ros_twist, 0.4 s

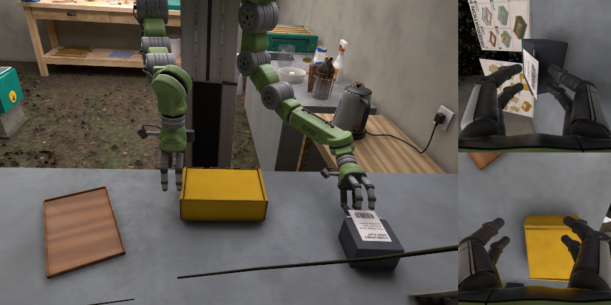R 645 0 144, 7 1 -100, -99 -12 -7, 96, tips 18 -57 146, 18 55 146, -18 56 147, -18 -55 146. L 645 529 79, 95 8 -31, -31 -3 -95, 40, tips 18 28 147, 18 -28 147, -18 -28 146, -18 28 146. Base. Camera 1342 165 674, -84 -2 -54, -7 100 6

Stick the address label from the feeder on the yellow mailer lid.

right_twist: {linear: {x: 0.000, y: 0.000, z: 0.000}, angular: {x: 0.00, y: 0.00, z: 0.00}}
right_gripper: {position: 0.083}
right_thumb: {thumb_x: 0.000, thumb_y: 0.014, thumb_z: 0.000}
right_index: {index_x: 0.000, index_y: -0.015, index_z: 0.000}
right_middle: {middle_x: 0.000, middle_y: -0.018, middle_z: 0.000}
right_ring: {ring_x: 0.000, ring_y: 0.015, ring_z: 0.000}
left_twist: {linear: {x: 0.000, y: 0.000, z: 0.000}, angular: {x: 0.00, y: 0.00, z: 0.00}}
left_gripper: {position: 0.040}
left_thumb: {thumb_x: 0.000, thumb_y: 0.000, thumb_z: 0.000}
left_index: {index_x: 0.000, index_y: 0.000, index_z: 0.000}
left_middle: {middle_x: 0.000, middle_y: 0.000, middle_z: 0.000}
left_ring: {ring_x: 0.000, ring_y: 0.000, ring_z: 0.000}
cmd_vel: {linear: {x: 0.000, y: 0.000}, angular: {z: 0.000}}
